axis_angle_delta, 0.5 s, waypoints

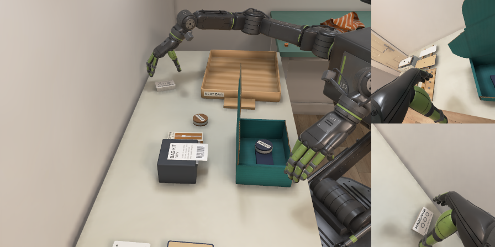R 591 -511 81, -1 1 -100, 99 -14 -1, 96, tips 15 -12 123, 21 105 124, 4 106 126, -12 107 122, -28 105 102. L 510 270 181, 0 0 -100, -100 0 0, 96, tips 15 12 123, 21 -106 124, 4 -106 125, -13 -107 122, -28 -104 102. Base. Camera 996 733 748, -30 -76 -58, -92 39 -4

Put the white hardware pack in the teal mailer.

right position: 0.6 -0.6 -2.2; rotation: -0.22 -0.97 -0.08 0.5; thumb: 0.0 0.0 0.1; index: 0.0 0.0 0.0; middle: 0.0 0.0 0.0; ring: 0.0 -0.1 0.0; little: 0.0 0.0 0.1
left position: 0.0 0.1 0.0; rotation: 0.09 0.99 0.07 0.2
base: 0.0 0.0 0.0
